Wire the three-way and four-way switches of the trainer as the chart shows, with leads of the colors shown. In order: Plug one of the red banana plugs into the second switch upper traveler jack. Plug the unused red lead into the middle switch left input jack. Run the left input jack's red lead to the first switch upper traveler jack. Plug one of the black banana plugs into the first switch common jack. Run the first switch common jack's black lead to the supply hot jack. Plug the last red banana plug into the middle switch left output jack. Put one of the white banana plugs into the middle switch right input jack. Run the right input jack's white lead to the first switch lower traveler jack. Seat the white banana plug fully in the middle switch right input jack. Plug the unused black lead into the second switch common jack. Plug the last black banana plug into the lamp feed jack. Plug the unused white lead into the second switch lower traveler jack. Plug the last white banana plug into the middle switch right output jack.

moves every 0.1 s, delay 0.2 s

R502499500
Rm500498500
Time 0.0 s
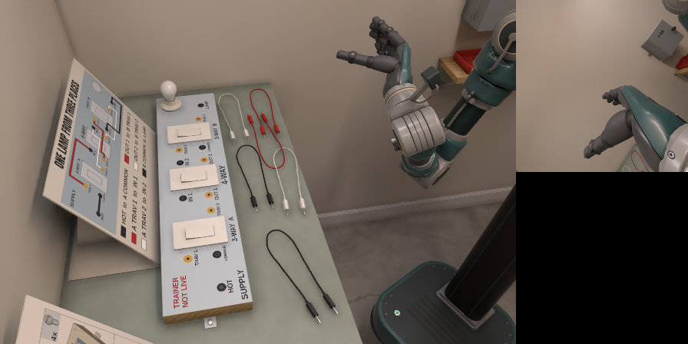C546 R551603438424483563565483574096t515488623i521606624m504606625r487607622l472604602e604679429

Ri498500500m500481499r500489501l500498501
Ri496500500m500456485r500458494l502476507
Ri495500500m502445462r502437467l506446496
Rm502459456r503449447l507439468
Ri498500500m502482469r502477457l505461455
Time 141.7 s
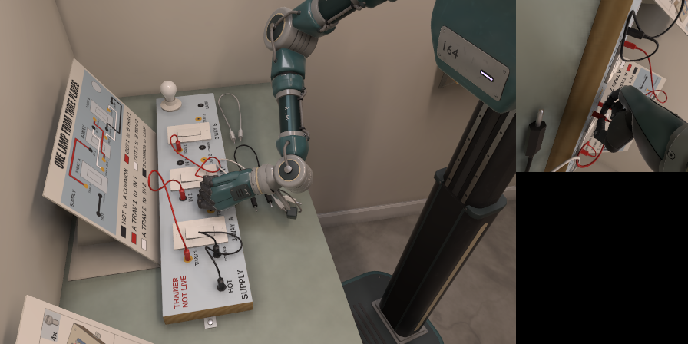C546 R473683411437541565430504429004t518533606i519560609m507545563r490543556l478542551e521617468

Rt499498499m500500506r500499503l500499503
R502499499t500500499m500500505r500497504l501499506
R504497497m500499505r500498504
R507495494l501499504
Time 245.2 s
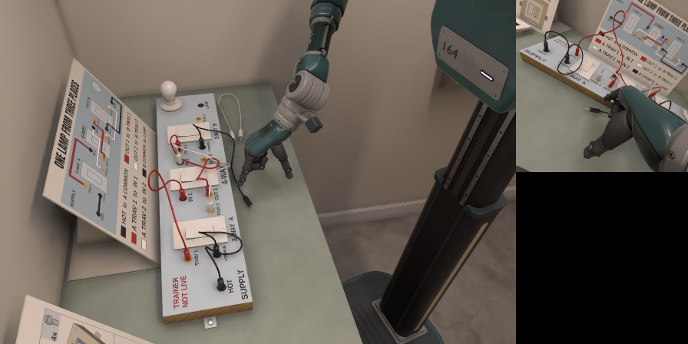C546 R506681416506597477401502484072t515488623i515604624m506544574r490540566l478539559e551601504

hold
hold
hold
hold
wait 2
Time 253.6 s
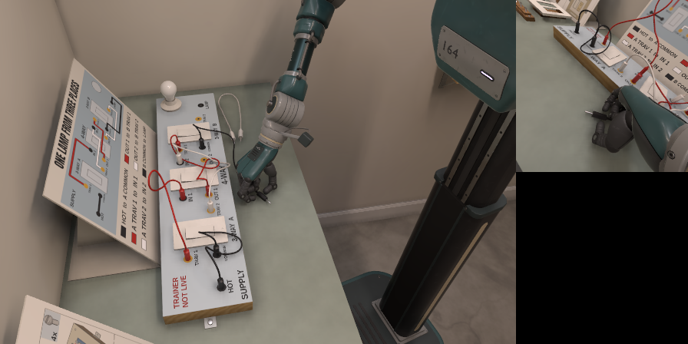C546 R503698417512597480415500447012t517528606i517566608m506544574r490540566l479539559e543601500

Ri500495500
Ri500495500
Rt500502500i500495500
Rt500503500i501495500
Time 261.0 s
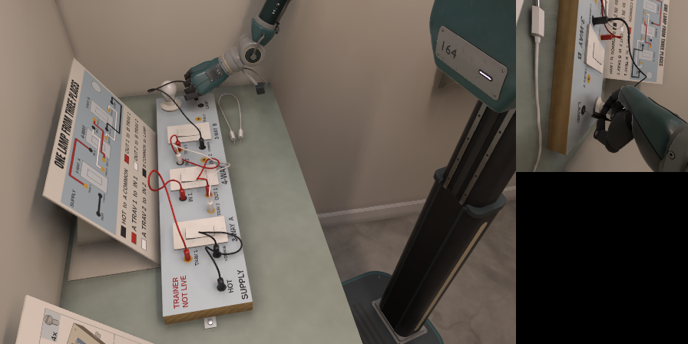C546 R453680498438568539440491420001t517534606i519556608m506545564r490543557l478542552e536575507

hold
R501499499
hold
R501500499
hold
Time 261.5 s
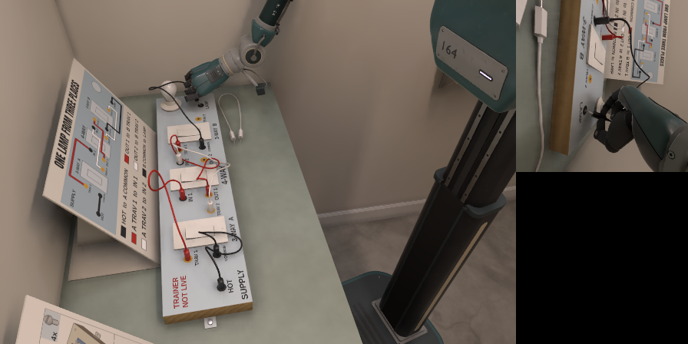C546 R453681498438568539440492420001t517534606i519556608m506545564r490543557l478542552e536575507

hold
hold
hold
R501501499
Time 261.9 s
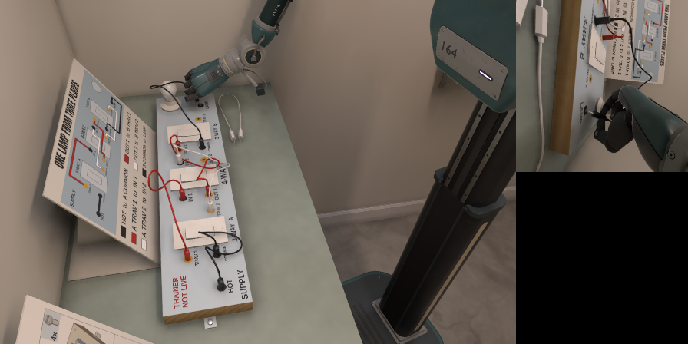C546 R453681498438568539440492420001t517534606i519556608m506545564r490543557l478542552e536576507

R502501498500500501500
R504500497502500503500
R506499496504500505500
R508498494506500509500
R510498494508500513500t501505498
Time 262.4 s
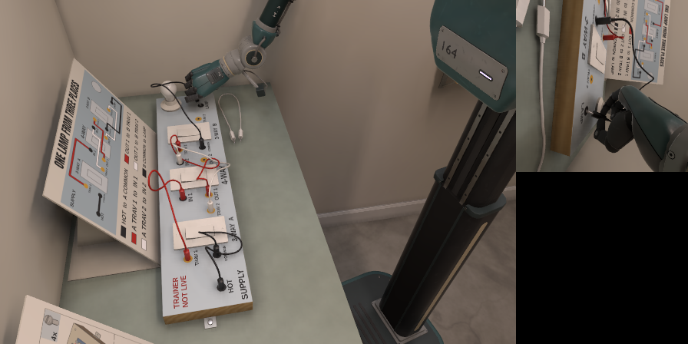C546 R454681498436565541441491420001t517534606i519556608m506545564r490543557l478542552e536577507

R511499494511501516500t501506497i501494497m500500499r500500499
R510499495511501516500t501507497i501493497l501500499
R507500496507501510500t502508496i502492496
Rt502509496
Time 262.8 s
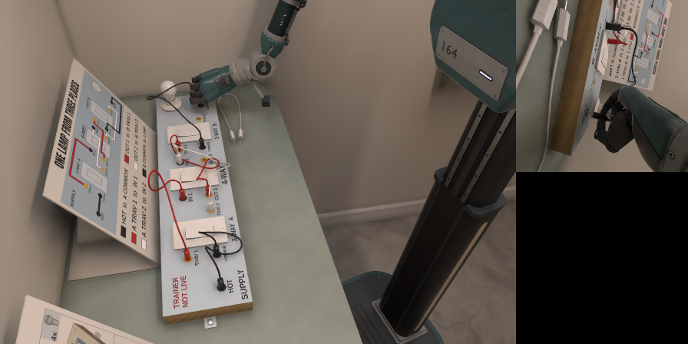C546 R457680496426547549441490420001t517534606i519556608m506545563r490543557l478542552e537583506

Rt502507496
Rt501506497i501493495
Rt501507497i501492495
Rt501508496i501491494
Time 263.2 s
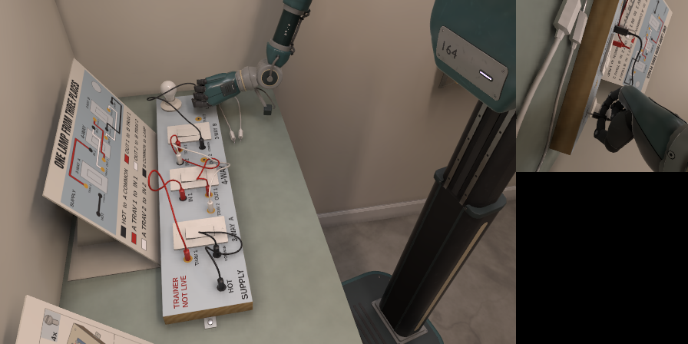C546 R458679496424540551441490420000t518535606i520556609m506545563r490543556l478542551e538584506

Rt501509496i501490494
hold
hold
Ri499489493
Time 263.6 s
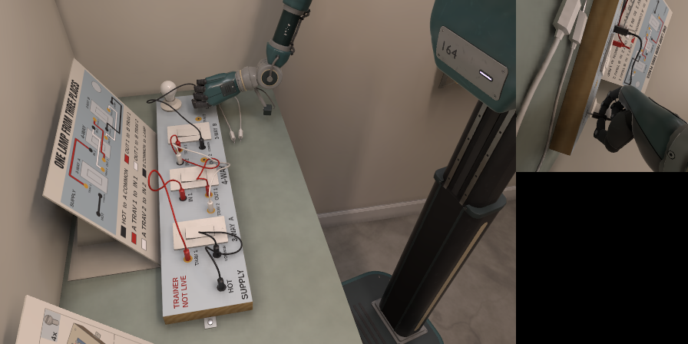C546 R458679496424540551441490420000t518535606i522556609m506545563r490543556l478542551e538584506

hold
hold
Rt501508496i494489491
Rt502510495i494487490
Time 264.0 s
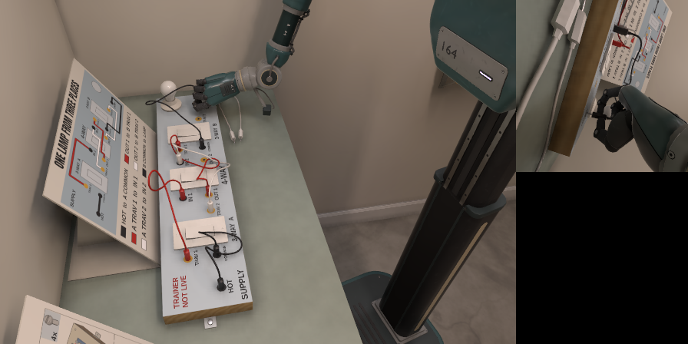C546 R458679495424540551441490420000t518535606i527556610m506545563r490543556l478542551e538584506

R503500501t503516491i496482486m500500501l500499501
R501500502t504520488i499479483
R499501502t504517490i502482486m500501500
R499503500t504516491i503484488m500500499l500501499
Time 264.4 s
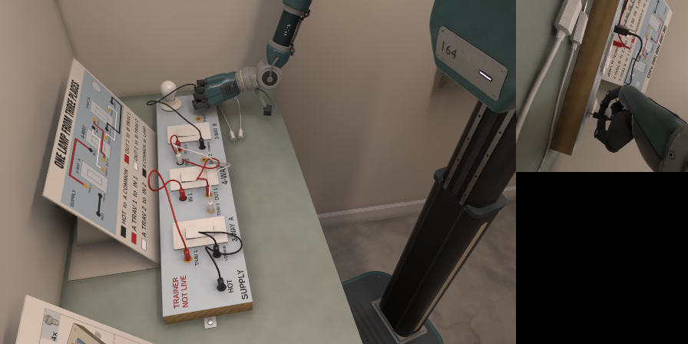C546 R458680496424540551441490420000t517536606i519555609m506545563r490543556l478542551e538584506

R502504499t504512494i503488492m500500499
R504504498t504514492i503486490
R504504498t504516491i504484489
Rt504518489i504482487
